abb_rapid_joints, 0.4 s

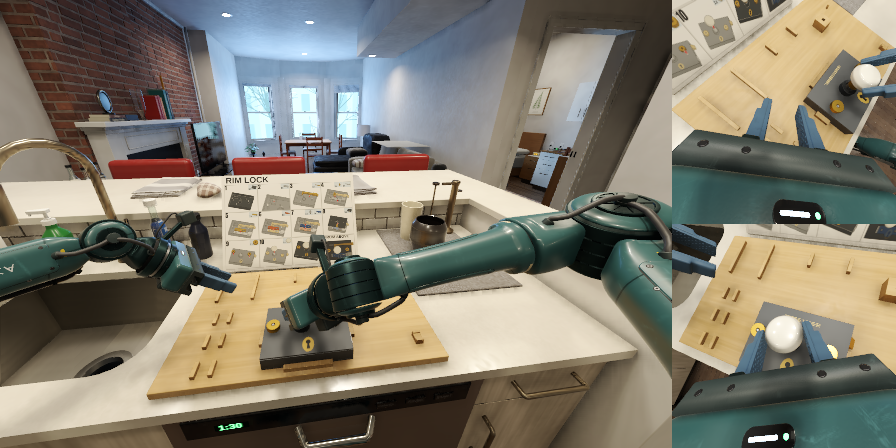R joints 103 28 -105 118 -129 59 77, 485 10 1017, 62 35 -70, 50 -87 0, 50. L joints 97 55 -98 94 -63 46 -33, 563 168 1033, 34 -63 -69, -88 -48 0, 34. Torso joints 395. Base. Camera 122 -11 1357, 90 -11 -41, -13 -99 0
T_ROB_R: MoveAbsJ [103.1,27.6,-104.9,118.2,-129.0,58.6,76.6], vmax, fine, tool0;
T_ROB_R: g_MoveTo 49.5;
T_ROB_L: MoveAbsJ [96.6,54.7,-97.7,93.6,-63.4,46.1,-32.5], vmax, fine, tool0;
T_ROB_L: g_MoveTo 34.1;
Set_torso [394.8];
Set_base [0.0,0.0,0.0];

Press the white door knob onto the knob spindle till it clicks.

T_ROB_R: MoveAbsJ [103.4,27.7,-104.7,118.3,-128.5,58.6,76.4], vmax, fine, tool0;
T_ROB_R: g_MoveTo 39.6;
T_ROB_L: MoveAbsJ [96.6,54.7,-97.7,93.7,-63.4,46.1,-32.5], vmax, fine, tool0;
